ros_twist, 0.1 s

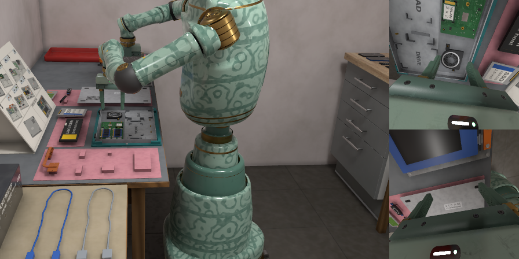R 349 -366 891, -1 -1 -100, -100 1 1, 110. L 408 -14 855, 0 0 -100, 100 -7 0, 62. Base. Camera 343 1557 1446, -15 -91 -40, -99 14 5

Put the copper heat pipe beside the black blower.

right_twist: {linear: {x: 0.000, y: 0.000, z: 0.000}, angular: {x: 0.00, y: 0.00, z: 0.00}}
right_gripper: {position: 0.110}
left_twist: {linear: {x: 0.074, y: 0.181, z: 0.011}, angular: {x: -0.01, y: -0.01, z: -0.66}}
left_gripper: {position: 0.026}
cmd_vel: {linear: {x: 0.000, y: 0.000}, angular: {z: 0.00}}
